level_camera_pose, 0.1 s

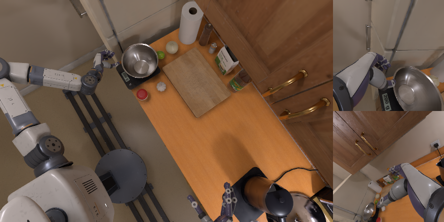R 140 616 -137, -28 21 94, 96 -4 29, 96, tips 15 -12 123, 21 106 124, 4 106 125, -13 107 122, -28 104 102. L -249 944 444, 65 64 42, 51 4 -86, 42, tips 15 -18 125, 21 -75 126, 4 -75 125, -13 -76 121, -28 -78 109. Camera 2018, 2 98 18, 100 -2 0
R535654216472521594596496529096t500500500i500500500m500500500r500500500l500500500 L438736361565564542551504414042t500500500i500500500m500500500r500500500l500500500

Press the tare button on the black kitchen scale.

L437737355562564544543520412042m500499500r499500500
